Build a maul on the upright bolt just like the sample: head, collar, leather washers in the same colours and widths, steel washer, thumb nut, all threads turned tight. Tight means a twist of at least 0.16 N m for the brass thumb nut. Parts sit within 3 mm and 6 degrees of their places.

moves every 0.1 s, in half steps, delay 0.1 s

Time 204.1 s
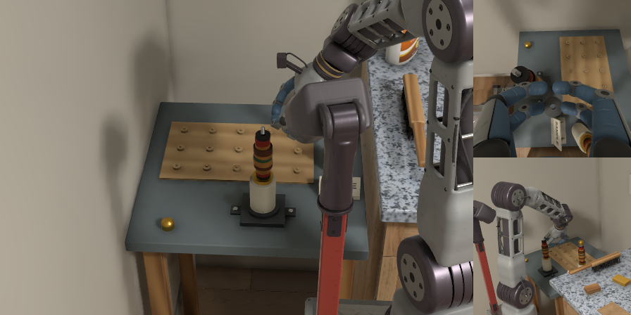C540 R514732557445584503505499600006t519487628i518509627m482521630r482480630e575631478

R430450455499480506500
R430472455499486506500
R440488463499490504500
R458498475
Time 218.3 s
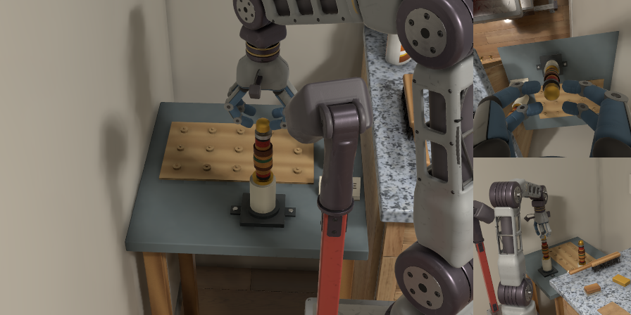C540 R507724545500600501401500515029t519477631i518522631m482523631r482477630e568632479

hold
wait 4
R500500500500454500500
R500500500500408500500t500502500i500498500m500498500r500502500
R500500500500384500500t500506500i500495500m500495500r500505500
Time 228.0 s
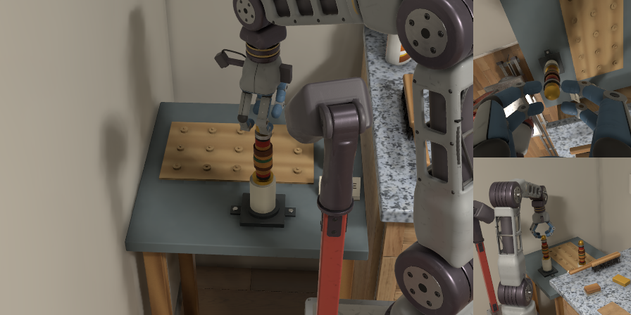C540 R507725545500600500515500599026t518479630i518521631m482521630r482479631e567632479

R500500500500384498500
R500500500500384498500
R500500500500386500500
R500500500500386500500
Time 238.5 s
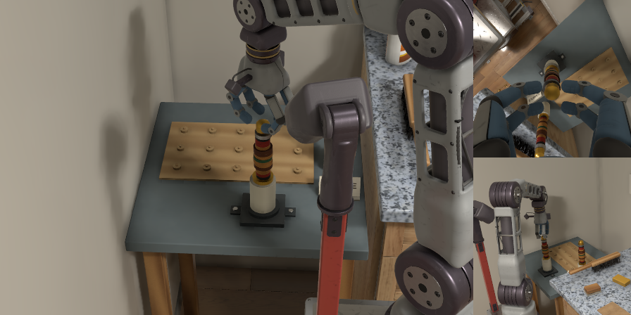C540 R507725545500600501413500549026t518479630i518521630m482521631r482479631e567632479

R500500500500386500500
R500500500500384498500t500503500i500498500m500498500r500502500
R500500500500384498500t500506500i500495500m500495500r500505500
R500500500500386498500
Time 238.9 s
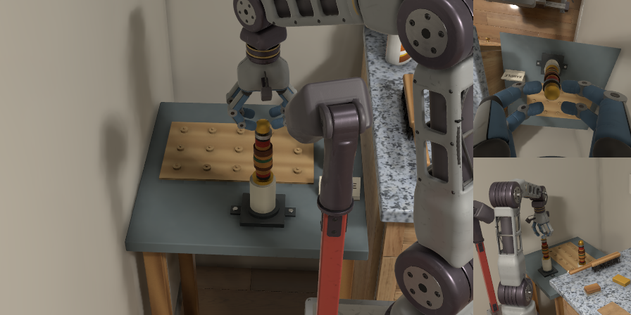C540 R507725545500600501404500471024t518480631i518520630m482520630r482480631e567632479

R500500500500386500500t500499500i500499500m500499500r500501500
R500500500498384500500t500503498i500493497m500493497r500507497
R500500500498384498500t500499500i500499500m500499500r500501500
R500500500500386498500i500499500m500499500r500501500
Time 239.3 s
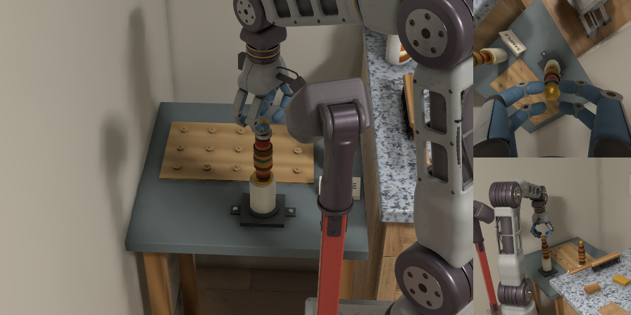C540 R507725545500600500454500411015t518484630i518515629m482515629r482485630e567632479

R500500500500386500500t500505498i500492497m500492497r500508497
R500502500500390500500t500501501i500500501m500500501r500500501
R500510500500414500500t500502499i500497499m500497499r500504499
R500518500500444500500t500498501i500504502m500504502r500496502
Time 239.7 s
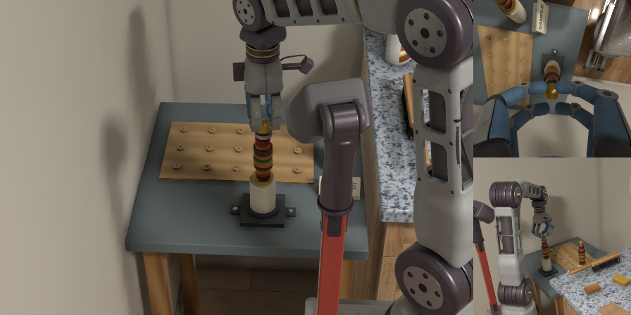C540 R507725545500600500521500402008t518487629i518511628m482511628r482489629e567632479

R502516500500472500500t500499501
R500506500
hold
Rt500503500i500499500m500499500r500502500
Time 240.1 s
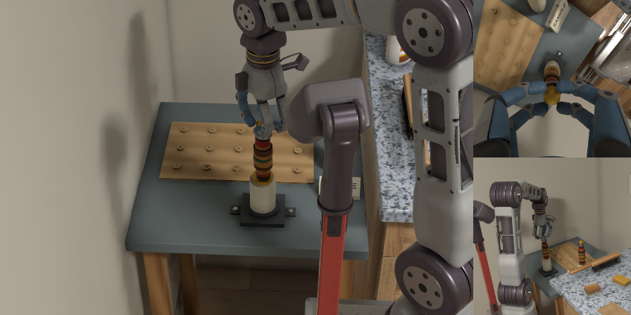C540 R507727545500600500546500411013t518485631i518514630m482514630r482486630e567632479

Rt500506500i500495500m500495500r500505500
hold
Rt500505500m500495500r500505500
Rt500504500i500495500m500495500r500505500
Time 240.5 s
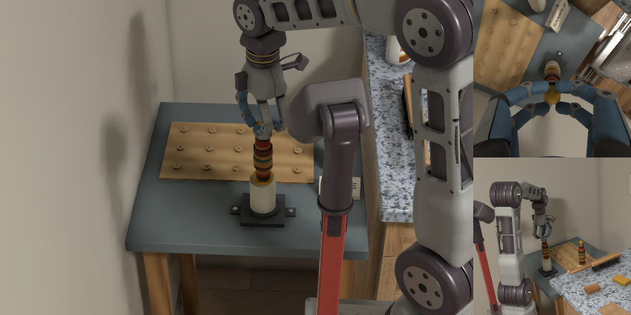C540 R507727545500600500546500411004t518490631i518510630m482511630r482490630e567632479

Ri500495500m500495500r500505500
Rt500504500m500495500r500505500
Rt500503497i500495497m500495497r500505497
Rt500511492i500484489m500484489r500516489
Rt500517486i500475480m500475479r500525479
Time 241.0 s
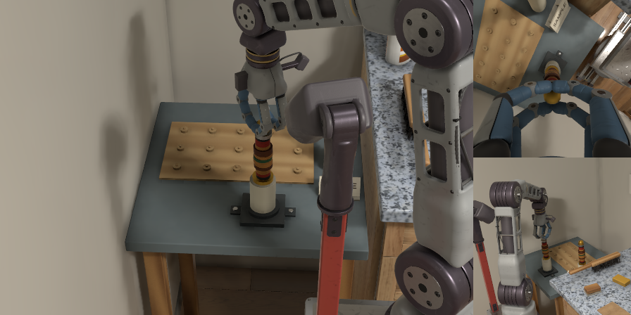C540 R507727545500600500546500411000t518495629i518505629m482505629r482495630e567632479

Rt500518486i500474478m500473478r500527477
Ri500475479m500474479r500526478
R500502500500506500500
R500504500500516500500
R500504500500544500500
R500504500500580500500
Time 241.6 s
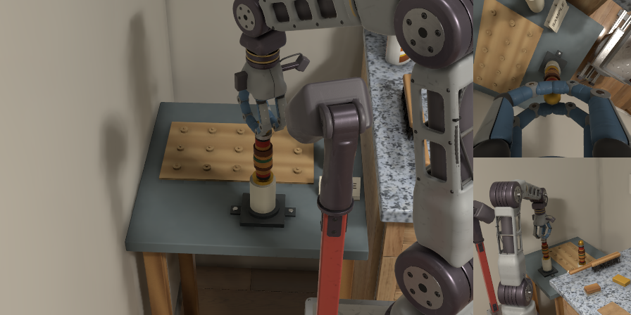C540 R507728545500600500539500408000t518496629i518505629m482505629r482495629e567632480

R500504500500606500500
R500504500500614500500
R500504500500616500500
R500504500500618502500
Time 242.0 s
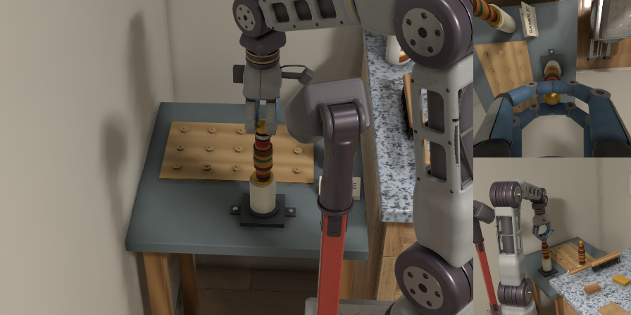C540 R507728545500600500469500405000t518496629i518505629m482505629r482495629e567632480

R500504500500618502500
R500504500500618500500
R500504500500616500500
R500504500500616500500
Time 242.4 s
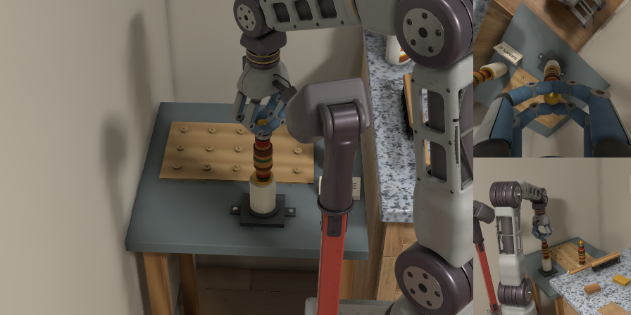C540 R507728545500600500410500457000t518496629i518505629m482505629r482495629e567632480

R500504500500618500500
R500504500500618500500
R500504500500616502500
R500504500500616502500
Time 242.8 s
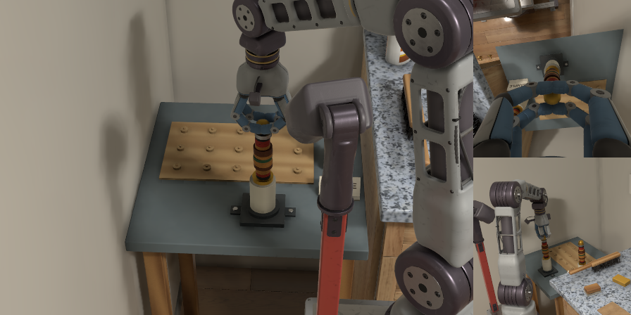C540 R507728545500600500406500535000t518496629i518505629m482505629r482495629e567632480

R500504500500618500500
R500504500500618500500
R500502500500618500500
R502502500500616500500
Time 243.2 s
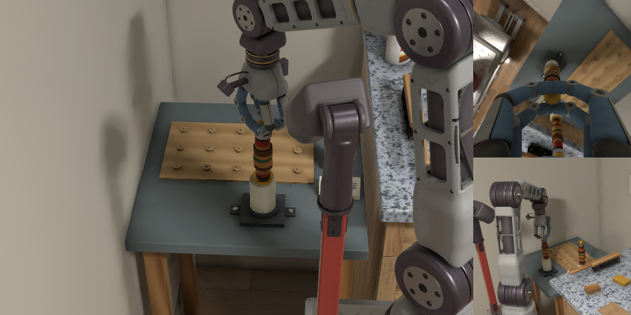C540 R507728545500600500452500588000t518496629i518505629m482505629r482495629e567632480

R500504500500616500500
R500504500500616500500
R500502500500618502500
R500502500502618502500
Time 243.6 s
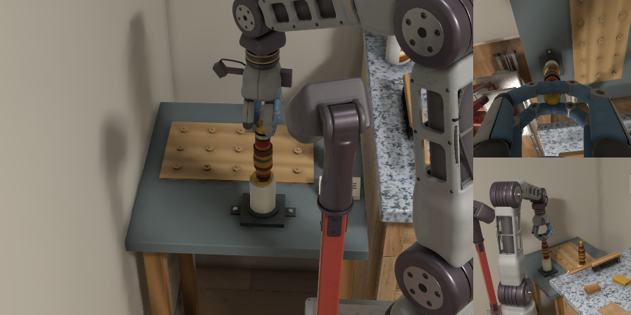C540 R507728545500600500539500592000t518496629i518505629m482505629r482495629e567632480

R500502500500618500500
R500502500500616500500
R502502500500616500500
R500502500500616500500
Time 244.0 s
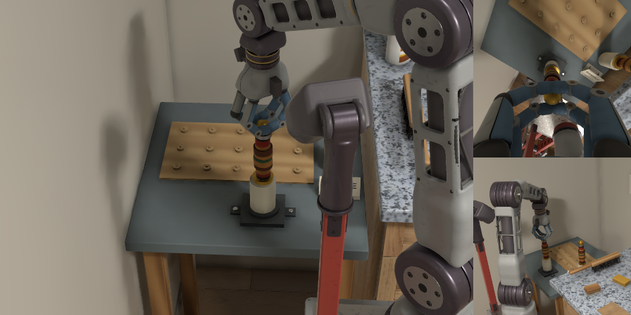C540 R507728545500600500594500535000t518496629i518505629m482505629r482495629e567632479

R500502500500616500500
R500502500500616500500
R500502500500592500500t500515489i500477482m500477482r500524481
R500502500500548500500t500507495i500487491m500487491r500513491
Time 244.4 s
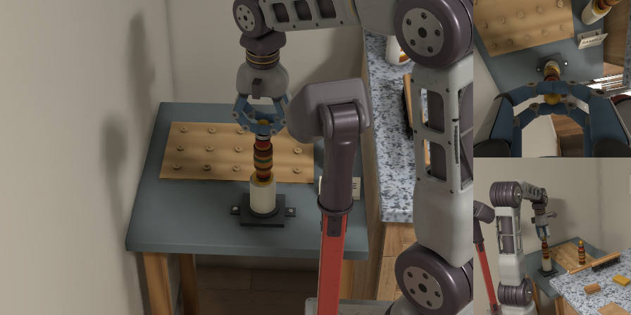C540 R507728545500600500590500457000t518496629i518505629m482505629r482495629e567632480

R500500500t500497500i500500499m500501499r500499499
Rt500494501i500506501m500506501r500494501
R500502500500500500500t500495501
hold
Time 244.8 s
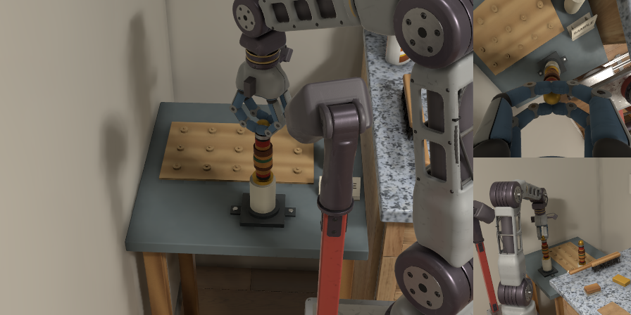C540 R507728545500600500584500446000t518491630i518508629m482508629r482492630e567632480

R500500500t500498501i500502501m500502501
hold
R500494500t500498500i500502500m500502500r500498500
R500482500
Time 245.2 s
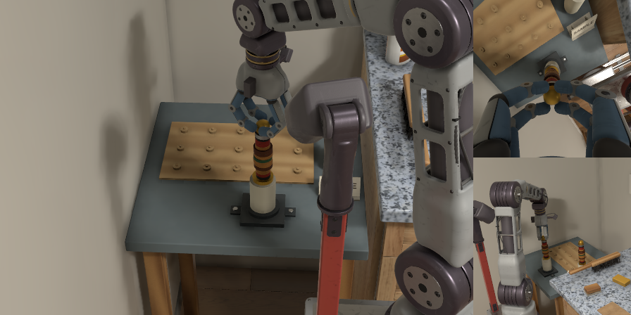C540 R507728545500600500584500446006t518489631i518511630m482511630r482489630e567632480

R500480500t500497500i500503500m500503500r500497500
R500488500t500494500i500506500m500506500r500494500
Rt500492500i500508500m500509500r500491500
Rm500507500
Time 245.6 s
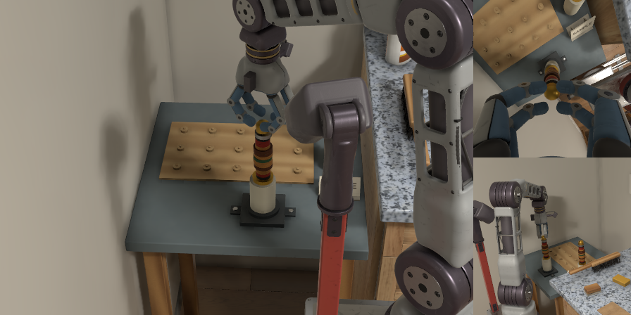C540 R507725545500600500584500446018t518483631i518517630m482516630r482484630e567632479

hold
hold
hold
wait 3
R500500500500456500500
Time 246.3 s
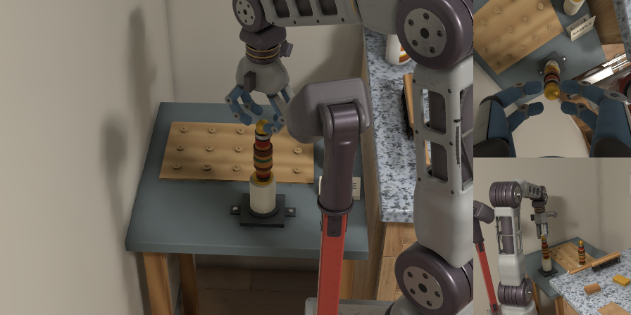C540 R507725545500600500584500446025t518479630i518521630m482521630r482479631e567632479

R500500500500410500500
R500500500500386500500
R500500500500386500500
R500500500500386500500
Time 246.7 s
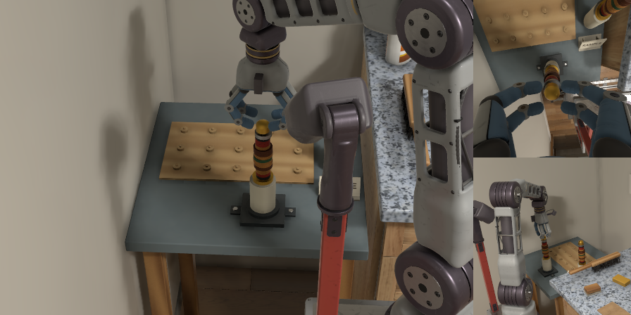C540 R507725545500600500600500502025t518479630i518521630m482521630r482479631e567632479

R500500500500386500500
R500500500500384500500
R500500500500384500500
R500500500500384500500
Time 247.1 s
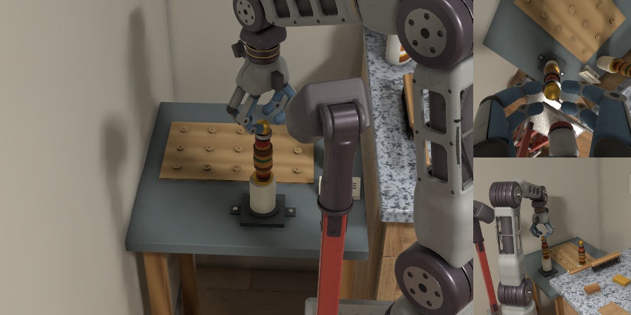C540 R507725545500600500568500573025t518479630i518521630m482521630r482479631e567632479

R500500500500386498500
R500500500500386498500
R500500500500386500500
R502500500500384500500
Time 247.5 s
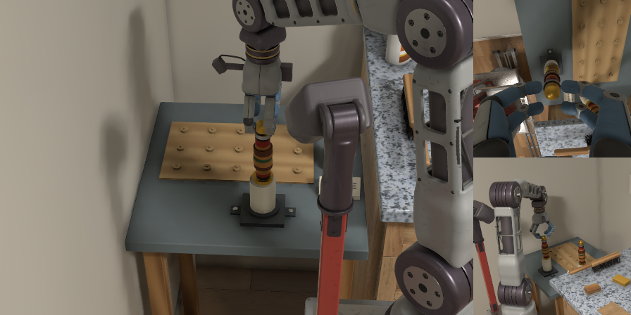C540 R507725545500600500505500600025t518479630i518521630m482521630r482479631e567632479

R500500500500384500500
R500500500500386498500
R500500500500386498500
R500500500500384500500
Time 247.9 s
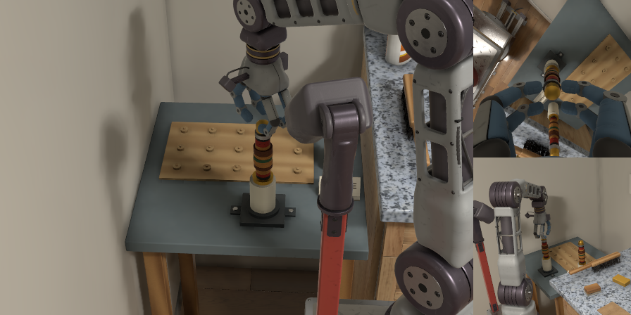C540 R507725545500600501425500566025t518479630i518521630m482521630r482479631e567632479

R500500500498384500500
R500500500500386498500
R500500500500386498500t500503500i500499500m500498500r500502500
R500500500500384500500t500506500i500495500m500495500r500505500
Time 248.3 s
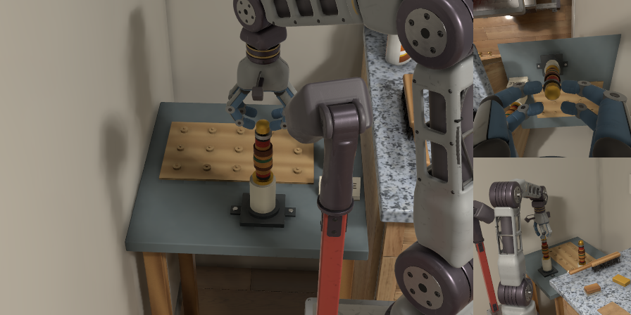C540 R507725545500600500400500501025t518479630i518521630m482521630r482479631e567632479

R500500502498384500500
R500500500500386500500m500496500r500505500
R500500500500386498500t500503498i500494497m500494497r500507497
R500500500500386498500t500498500i500499500m500499500r500501500
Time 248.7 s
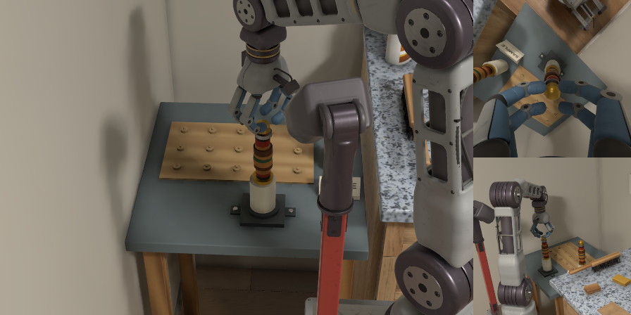C540 R507725545500600500437500422015t518485630i518516630m482516630r482484630e567632479

R500500500500384500500t500499500i500498500m500498500r500502500
R500500500500384500500t500504498i500492497m500492497r500508497
R500502500500390500500t500501501i500501501m500501501r500499501
R500512500500414500500t500500501
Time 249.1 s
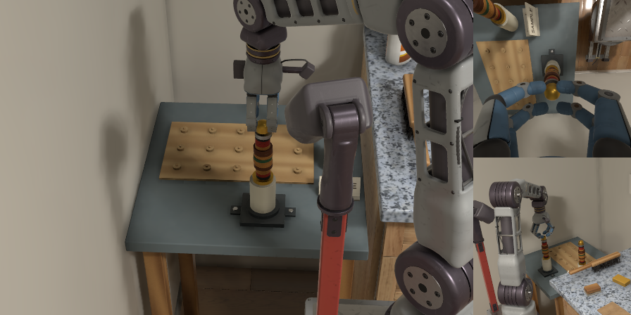C540 R507725545500600500503500400012t518485630i518513629m482513629r482487630e567632479

R500518500500444500500
R500516500500472500500
hold
hold
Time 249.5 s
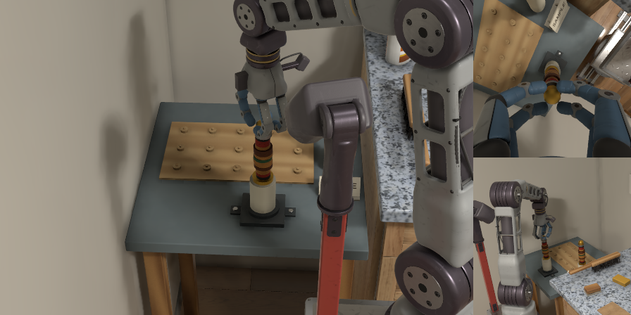C540 R507728545500600500546500411013t518485631i518515630m482515631r482485631e567632480

Rt500502500i500499500m500498500r500502500
Rt500506500i500495500m500495500r500505500
hold
Ri500495500m500495500r500505500
Rt500503500i500495500m500495500r500505500
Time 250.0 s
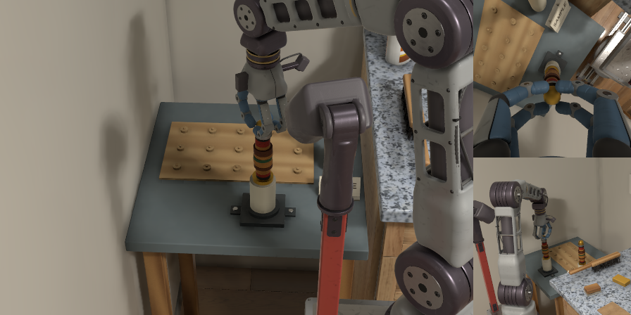C540 R507728545500600500546500411006t518490631i518512630m482511631r482489631e567632479

Rt500503500i500495500m500495500r500505500
Rt500504500i500495500m500495500r500505500
Rt500500499i500499499m500499499r500502499
Rt500507495i500488493m500487492r500513492
Rt500514489i500478484m500478483r500523483
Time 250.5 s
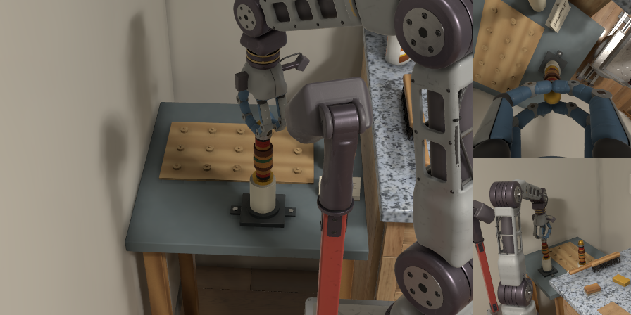C540 R507728545500600500546500411000t518493631i518507631m482507632r482493632e567632479

Rt500519485i500473477m500472476r500528476
Ri500475478m500473477r500527477
Rt500517487i500475479
Rm500474478r500526478
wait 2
R500502500500512500500
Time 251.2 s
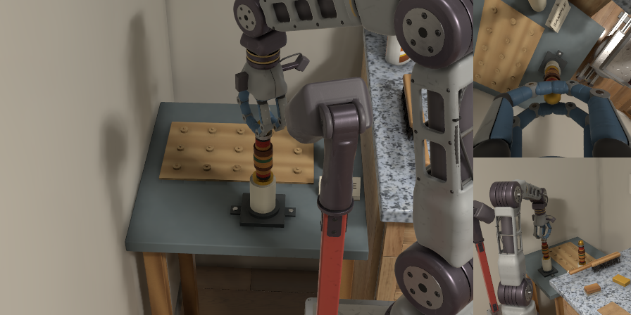C540 R507728545500600500546500411000t518495629i518505629m482505630r482495629e567632480

R500504500500528500500
R500506500500562500500
R500504500500594500500
R500504500500612500500
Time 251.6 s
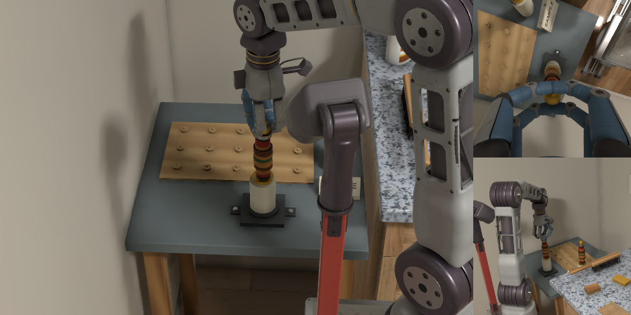C540 R507728545500600500509500400000t518495629i518505629m482505630r482495629e567632480

R500504500500616500500
R500504500500618500500
R500504500500618500500
R500504500500618502500
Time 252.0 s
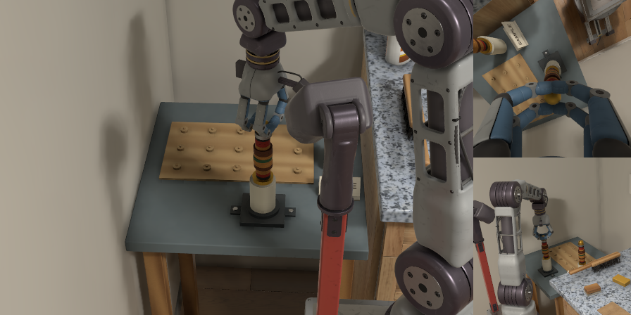C540 R507728545500600500434501425000t518495629i518505629m482505630r482495629e567632480

R500504500500616502500
R500504500500616500500
R500504500500616500500
R500504500500618500500
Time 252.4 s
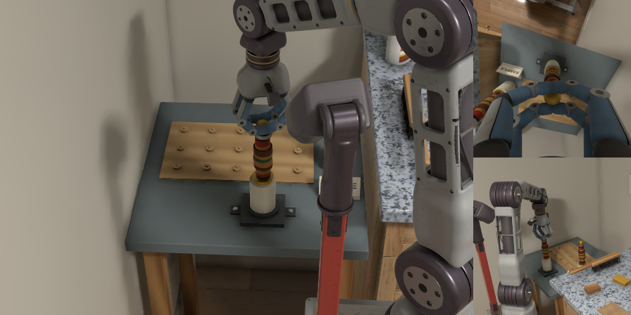C540 R507728545500600500400500495000t518495629i518505629m482505630r482495629e567632480

R500504500500618502500
R500504500500618502500
R502504500500616500500
R500504500500616500500
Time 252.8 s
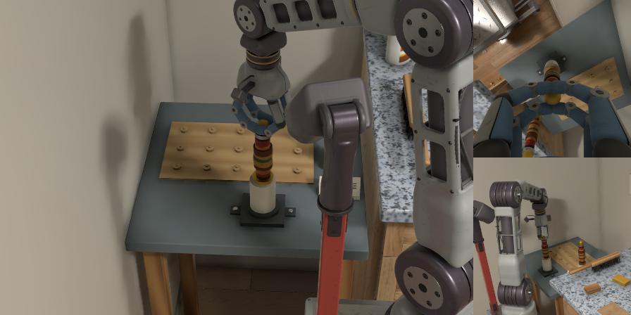C540 R507728545500600500428500569000t518495629i518505629m482505630r482495629e567632480

R500504502500618500500
R500504500500618500500
R500504500500618500500
R500504500500616502500
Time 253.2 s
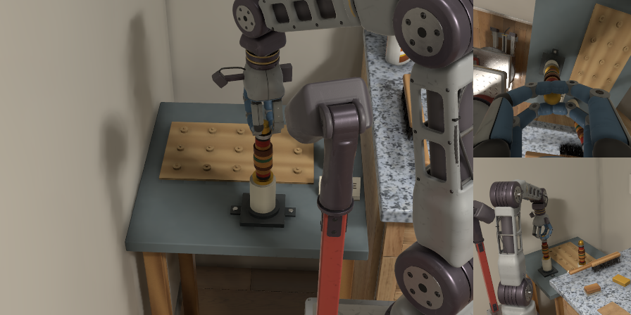C540 R507728545500600500500500600000t518495629i518505629m482505630r482495629e566632480

R500504502500616502500
R502502500500618500500
R500504500500618500500
R500504500500616500500
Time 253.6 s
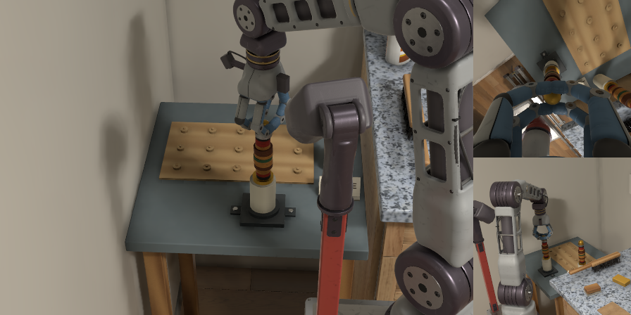C540 R507728545500600500565500576000t518495629i518505629m482505630r482495629e567632480

R500502500500616500500
R500502500500618500500
R500502500500618500500
R500504500500616500500
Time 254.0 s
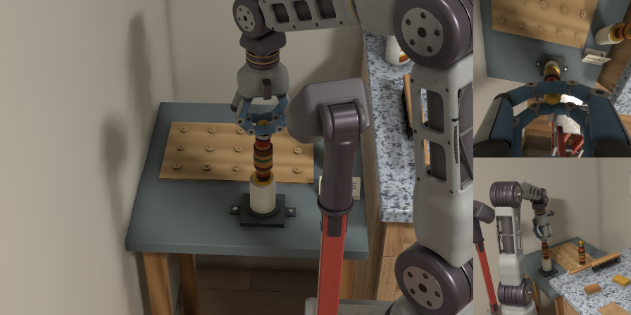C540 R507728545500600500600500495000t518495629i518505629m482505630r482495629e566632480

R502502500500608500500r500525479
R502502500500572500500t500512491i500481486m500480485r500519485
Rt500502498i500494496m500494496r500506496
R500502500t500495501i500505501m500504501r500495501
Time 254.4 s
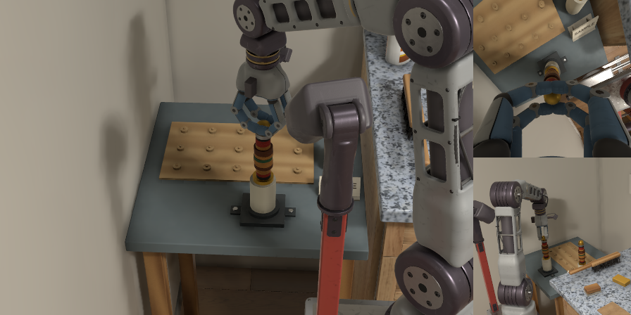C540 R507728545500600500584500446000t518495629i518505629m482505630r482495629e566632480

R500500500500500500500t500494501i500506501m500506501r500494501
hold
Rr500495501
Rt501499501m500501500r500496502
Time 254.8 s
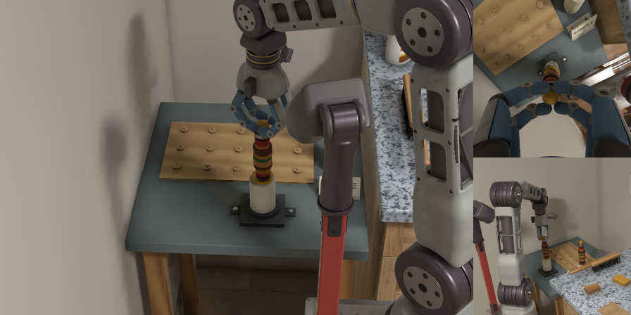C540 R507728545500600500584500446005t518489630i518510630m482510631r482491629e567632480

Rt501498501i500502501m500502500r500495502
R500490500r500497501
R500480500t500499500i500502500r500499500
R500482500t500496500i500505500m500504500r500497500
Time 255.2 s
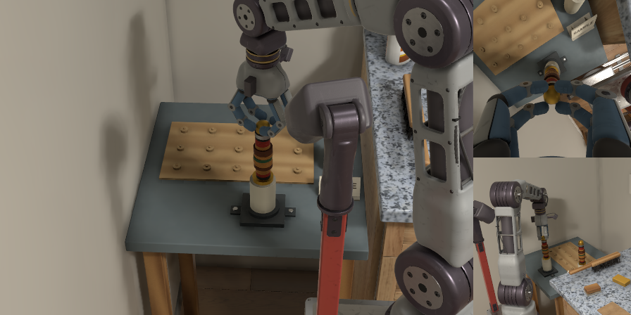C540 R507726545500600500584500446008t519487631i518512631m482512631r482487631e567632479

Rt500493500i500508500m500507500r500494500
Rt500492500i500508500m500508500r500493500
hold
hold
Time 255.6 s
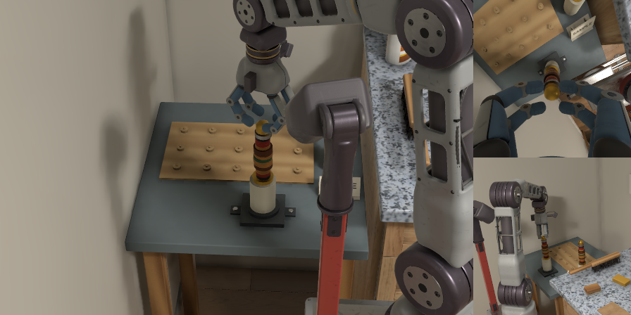C540 R507725545500600500584500446024t519480631i518520631m482520631r482481631e567632479

hold
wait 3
R500500500500454500500
R500500500500408500500
R500500500500384500500
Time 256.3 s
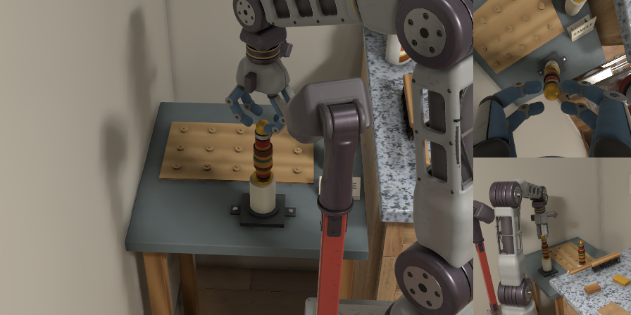C540 R507725545500600500593500464026t519479631i518521631m482521631r482480631e567632479

R500500500500382500500
R500500500500380500500
R500500500500380500500
R500500500500382500500
